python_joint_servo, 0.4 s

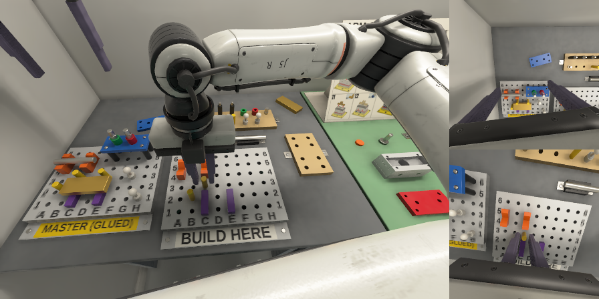R joints 96 16 -85 111 -82 94 -76, 340 -8 914, 0 0 -100, -14 -99 0, 25. L joints 125 21 -118 50 123 -101 24, 571 234 1087, 0 0 -100, 0 -100 0, 128. Torso joints 292. Base. Head -12 51. Camera 144 -16 1255, 61 -13 -78, -21 -98 0
right.servo_j([1.678, 0.276, -1.487, 1.944, -1.435, 1.640, -1.325])
right.gripper.move(0.025)
left.servo_j([2.182, 0.374, -2.054, 0.879, 2.148, -1.763, 0.422])
left.gripper.move(0.128)
torso.move(0.292)
base.move(0.000, 0.000, 0.000)
head.move(-0.210, 0.894)

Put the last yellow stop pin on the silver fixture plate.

right.servo_j([1.736, 0.335, -1.422, 1.826, -1.367, 1.727, -1.482])
